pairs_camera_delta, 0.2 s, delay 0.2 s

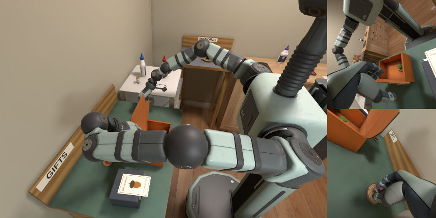R -117 -23 1024, -5 77 64, -78 37 -50, 11, tips 13 28 104, 18 51 105, 3 51 105, -11 46 103. L -134 119 626, -18 58 79, -82 36 -44, 57, tips 13 -5 105, 18 -74 105, 4 -74 105, -10 -75 102. Base. Camera 714, 1 -75 -67

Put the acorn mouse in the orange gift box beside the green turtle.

R: position x=+75 y=+4 z=-68 rotation rx=+0.0 ry=-1.2 rz=-0.8 grip=-11 thumb thumb_x=+1 thumb_y=+13 thumb_z=-4 index index_x=-1 index_y=-9 index_z=-3 middle middle_x=+0 middle_y=-5 middle_z=-2 ring ring_x=+0 ring_y=+0 ring_z=+0 | L: position x=+1 y=-1 z=-1 grip=+1 thumb thumb_x=+0 thumb_y=+1 thumb_z=+0 index index_x=+0 index_y=-1 index_z=+0 middle middle_x=+0 middle_y=+0 middle_z=+0 ring ring_x=+0 ring_y=+0 ring_z=+0 | base forward=+0 left=+0 turn_left=+0.0
